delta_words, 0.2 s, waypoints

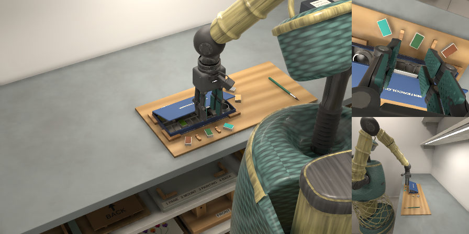R 91 974 1201, 2 100 -1, -87 1 -49, 40. Camera 1827, 0 64 77, 100 1 0

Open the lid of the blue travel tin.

R left 8 up 28 away 14 tipnear 2 tipright 1 close 4
